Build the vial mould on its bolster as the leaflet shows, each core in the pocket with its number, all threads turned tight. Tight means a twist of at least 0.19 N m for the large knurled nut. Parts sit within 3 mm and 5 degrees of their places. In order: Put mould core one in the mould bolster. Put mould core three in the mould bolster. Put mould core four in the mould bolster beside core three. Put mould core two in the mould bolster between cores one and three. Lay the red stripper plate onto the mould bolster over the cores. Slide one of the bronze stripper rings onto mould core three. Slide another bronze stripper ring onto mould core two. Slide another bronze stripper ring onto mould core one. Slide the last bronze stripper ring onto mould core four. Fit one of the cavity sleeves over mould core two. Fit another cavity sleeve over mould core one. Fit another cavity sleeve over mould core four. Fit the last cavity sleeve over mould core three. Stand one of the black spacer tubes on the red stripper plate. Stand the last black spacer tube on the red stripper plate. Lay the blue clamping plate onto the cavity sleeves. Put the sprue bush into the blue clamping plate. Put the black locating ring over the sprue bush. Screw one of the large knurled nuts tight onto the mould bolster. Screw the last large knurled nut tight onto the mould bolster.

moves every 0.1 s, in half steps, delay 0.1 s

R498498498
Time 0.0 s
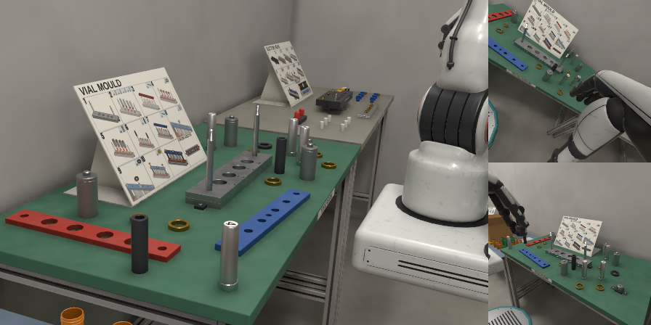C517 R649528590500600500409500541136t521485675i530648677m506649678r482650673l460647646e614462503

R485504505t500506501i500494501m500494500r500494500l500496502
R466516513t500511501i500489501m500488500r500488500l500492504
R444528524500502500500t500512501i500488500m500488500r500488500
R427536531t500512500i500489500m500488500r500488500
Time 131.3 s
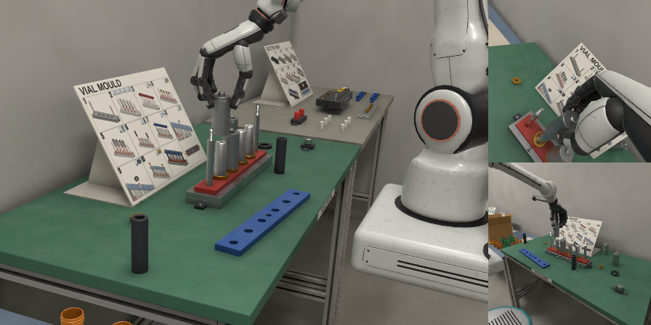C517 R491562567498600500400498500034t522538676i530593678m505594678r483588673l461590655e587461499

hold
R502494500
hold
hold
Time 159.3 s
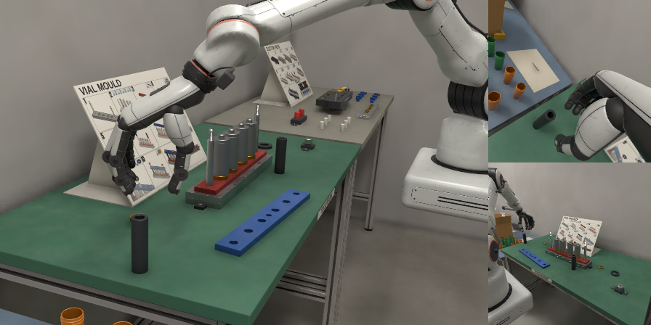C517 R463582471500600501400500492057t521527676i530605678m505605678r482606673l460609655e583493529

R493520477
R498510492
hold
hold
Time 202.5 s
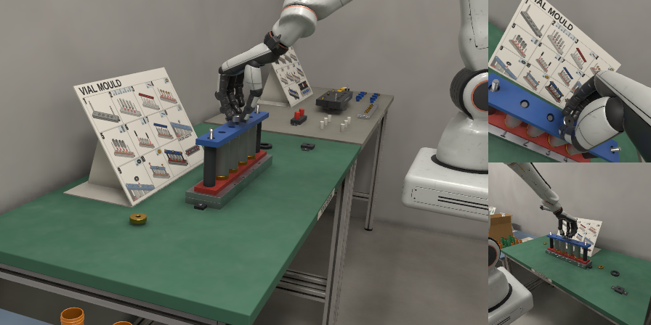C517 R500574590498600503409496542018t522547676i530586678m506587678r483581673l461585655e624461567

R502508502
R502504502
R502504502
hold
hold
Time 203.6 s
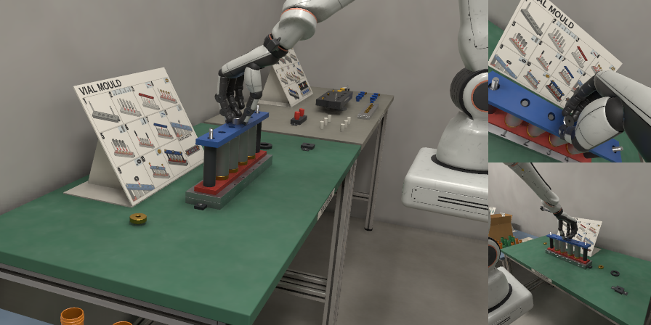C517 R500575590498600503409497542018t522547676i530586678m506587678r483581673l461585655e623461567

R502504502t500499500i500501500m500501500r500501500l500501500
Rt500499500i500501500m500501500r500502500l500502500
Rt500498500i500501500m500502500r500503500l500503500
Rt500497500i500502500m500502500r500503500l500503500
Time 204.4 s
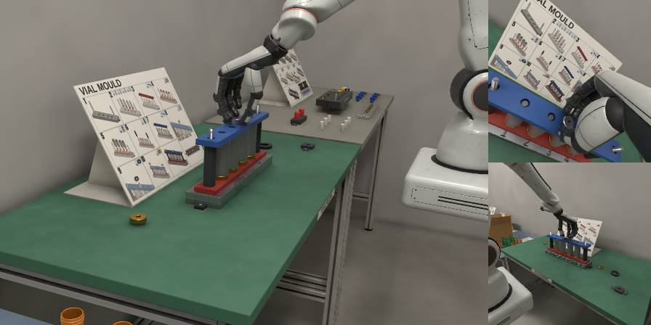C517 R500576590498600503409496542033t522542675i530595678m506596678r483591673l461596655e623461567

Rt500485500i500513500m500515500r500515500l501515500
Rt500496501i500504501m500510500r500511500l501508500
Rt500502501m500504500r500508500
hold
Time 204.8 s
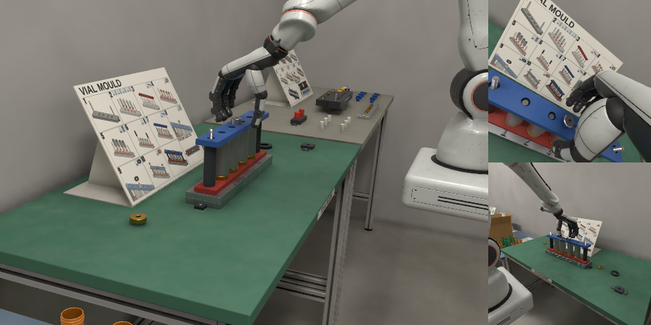C517 R500576590498600503409496542077t522516676i530615678m506614678r483612673l461617655e622462567

Rm500499500
Rt500501500
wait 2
R502494502
R505476513
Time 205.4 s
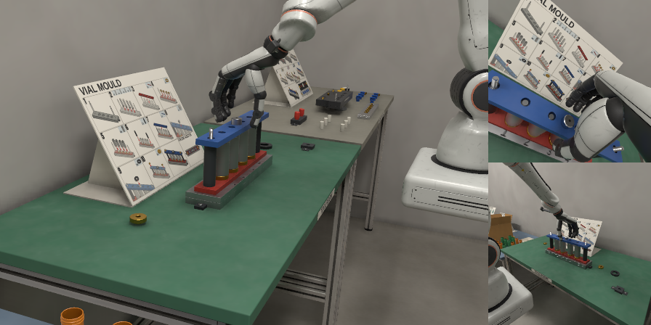C517 R500576590498600503409497542074t522519677i530614678m506614678r482615673l461617655e622461567

R510460531
R520460561500498500500
R528470588500498498500
R529478602498498498500
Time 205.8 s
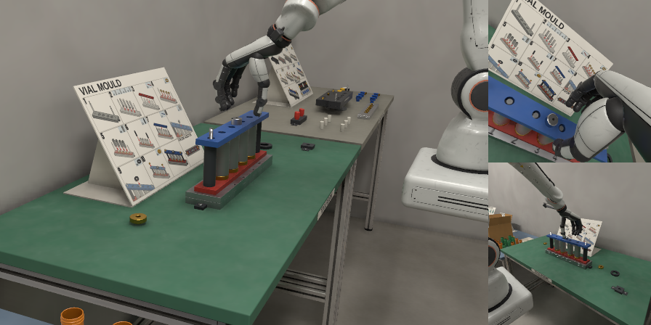C517 R503569600498600503409496542074t522519677i530614678m506614678r483615673l461617655e626461568

R529482604
R531482606500498500500
R531484606502496500500
R531498604502496500500
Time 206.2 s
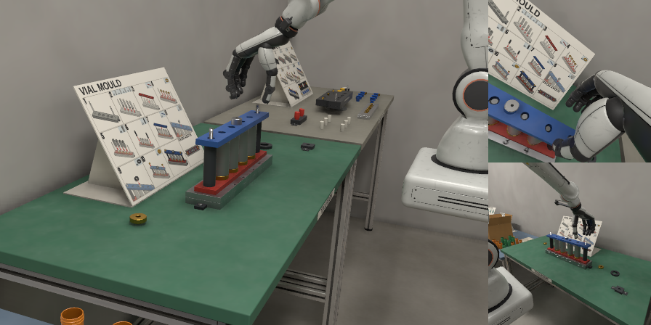C517 R509565622498600502408498540074t522519677i529614678m506614678r483615673l461617655e628461571

R528518600500498498500
R527544593500498498500
R525562585502498500500
R526570578
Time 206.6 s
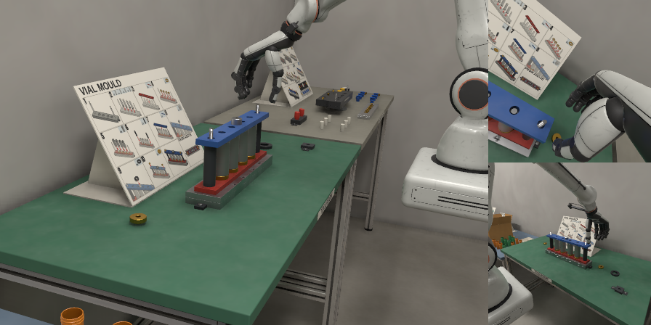C517 R515571643499600501407499538074t522519677i529614678m506614678r483615673l461617655e623462579

R524570579502498500500
R524570579
R524572579
R524568577502498502500
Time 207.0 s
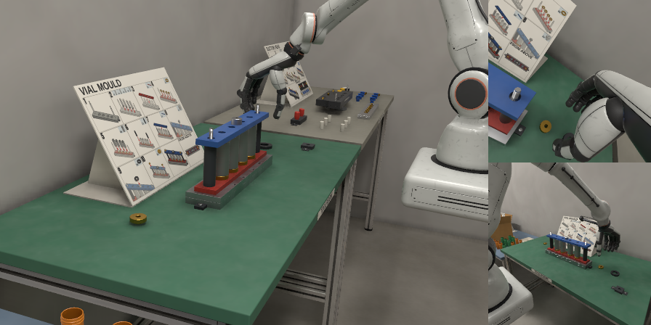C517 R519587661500600500407500536074t522519677i529614678m506614678r483615673l461617655e616467591

R523568575
R521564563
R516556548502498500500
R510544529
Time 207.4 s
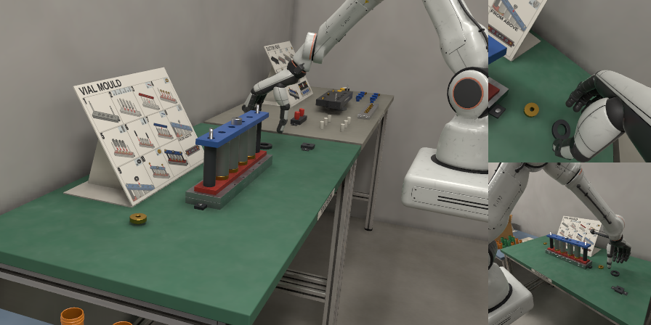C517 R524602676500600500406500535074t522519677i529614678m506614678r483615673l461617655e610475604

R505530513
R503514504
hold
hold
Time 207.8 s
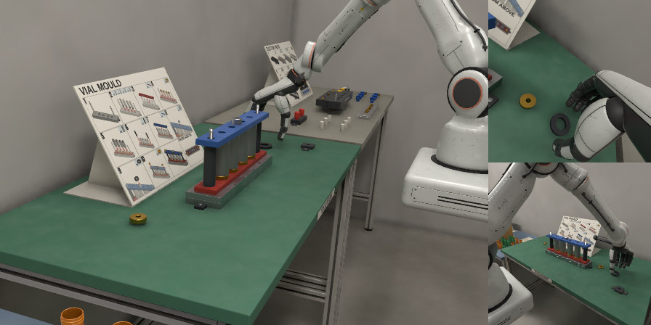C517 R525608680500600501406500534074t522519677i529614678m506614678r483615673l461617655e608479609

hold
hold
hold
R499500494
hold
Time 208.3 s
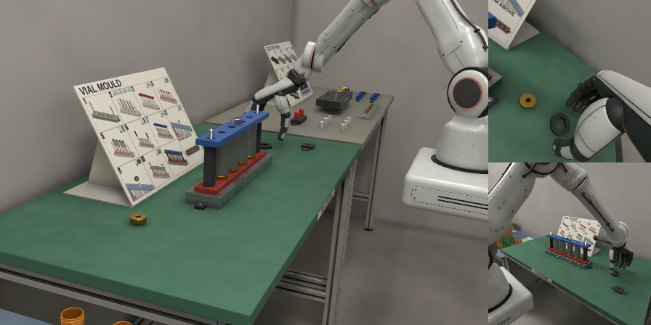C517 R525608680500600501406499535074t522519677i529614678m506614678r483615673l461617655e608479609

hold
hold
R502512500498500502500
R502528500
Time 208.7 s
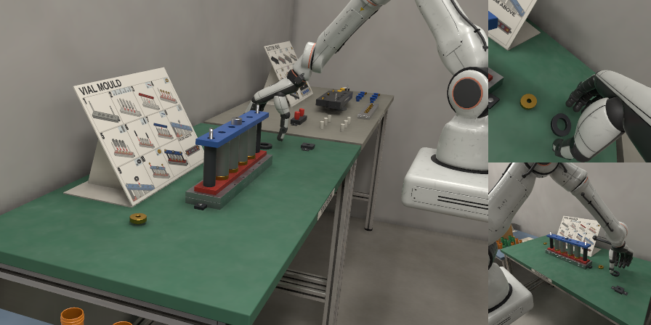C517 R524608679500600501406499534074t522519677i529614678m506614678r483615673l461617655e608479609

R502532500
R502522500
R502510500
hold
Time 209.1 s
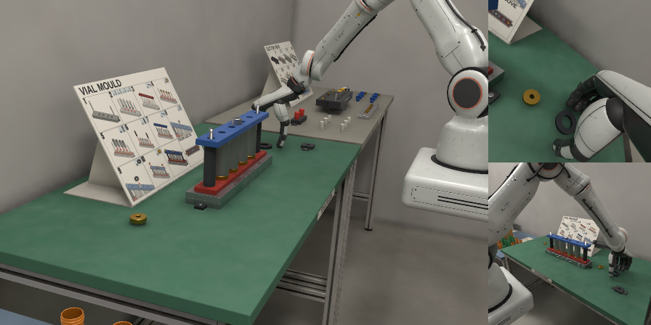C517 R525614679499600500406499534074t522519677i529614678m506614678r483615673l461617655e606482612

hold
hold
Rt501512500i500493500m500494500
Rt500512501i502496501m499496502
Rt501516499i502491499m499492498
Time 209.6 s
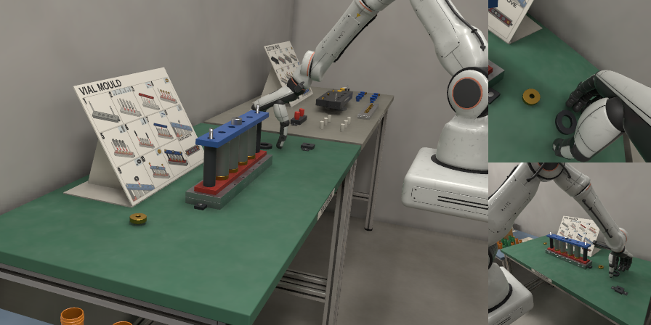C517 R524614680499600501406499535069t522522677i529612678m506612678r483615673l461617655e606482612

Rt502520496i502491499m500492498
Rt503520496i502491499m502492498
Rt503519494i502491498m502492497
Rt502519493i501491498m501492497
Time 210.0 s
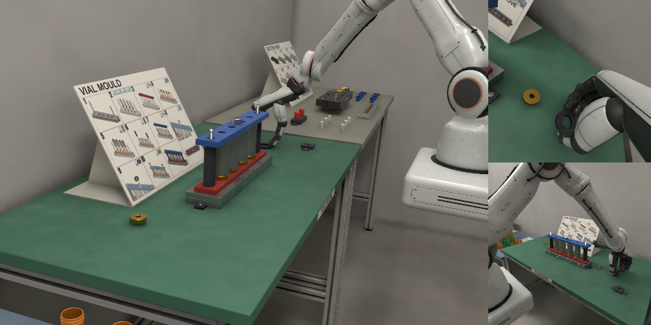C517 R524614680499600501406499535035t524545674i532601678m506602676r483615673l461617655e606482612

Rt501519492i501491498m500492497
Rt499519492i501492498
Ri500492498
Rt501518493i499492498
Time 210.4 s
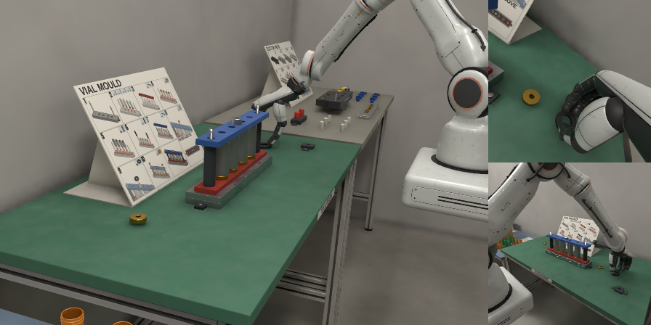C517 R524614680499600501406499535028t524550673i535595676m506603676r483615673l461617655e606482612

Rm500492497
R502498498
R500480492
R497456484
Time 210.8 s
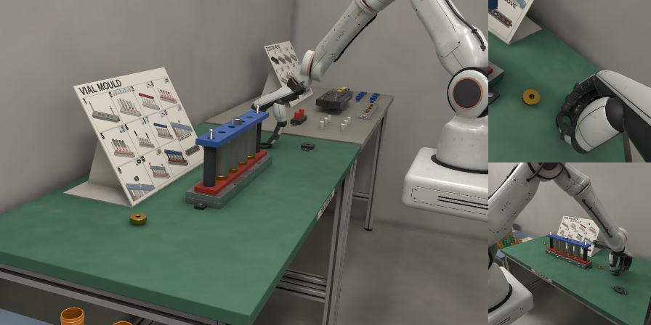C517 R524614680499600501406499535028t523550673i536595676m506603676r483615673l461617655e606482612

R494432469
R488422451
R486420440
R485420434
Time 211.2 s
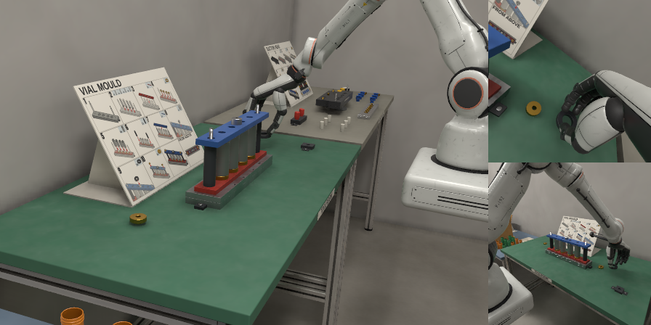C517 R523602673498600501406498535028t523551672i536595676m506604676r483615673l461617655e610475604

R484418430
R484420432
R482418430
R484418432
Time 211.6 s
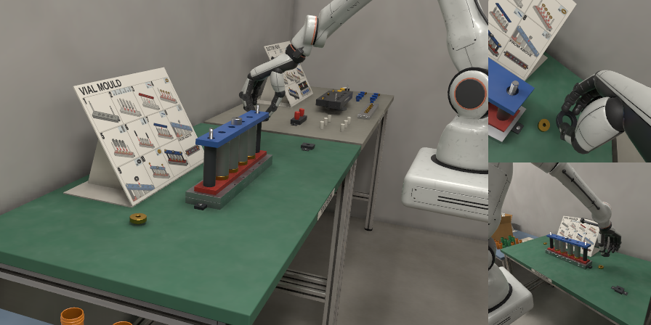C517 R519585659498600501406498535027t523551672i536595676m506604676r483615673l461617655e617467590

R484418430
R483424428498500498500
R480438418
R478456409
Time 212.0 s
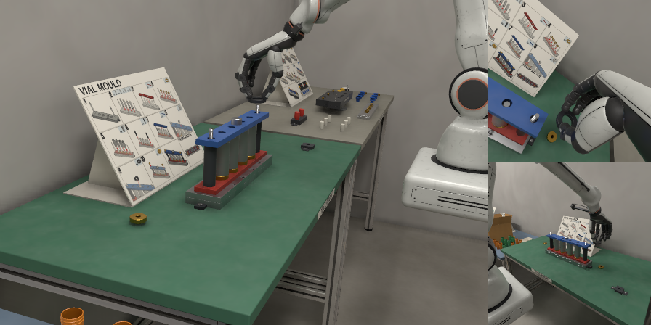C517 R515568644499600501406498535027t523551672i536595676m506604676r483615673l461617655e624462579

R476476401
R476492401
R476500399
R475502397
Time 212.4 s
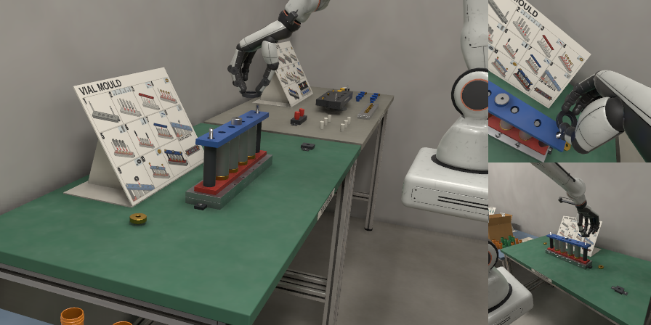C517 R510562623499600501406499535027t523551672i536595676m506604676r483615673l461617655e629460572

R476500399
R476502403
R481508414
R484512430
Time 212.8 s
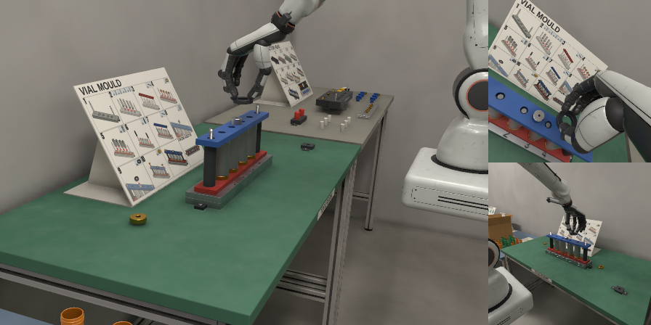C517 R504563601499600501406499535027t523551672i536595676m506604676r483615673l461617655e630460568

R491516453
R494518473
R500512488
hold
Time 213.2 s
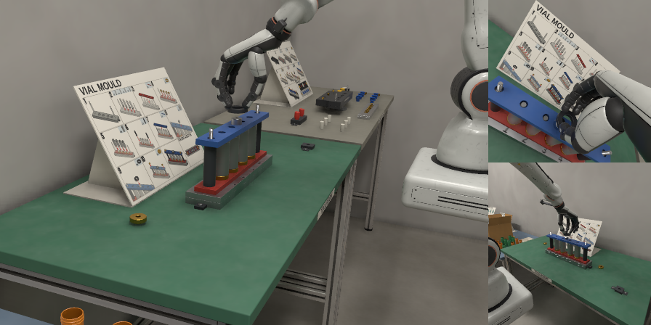C517 R501567590499600501406499535027t523551672i536595676m506604676r483615673l461617655e628460567

R502496502500500500500
hold
hold
hold
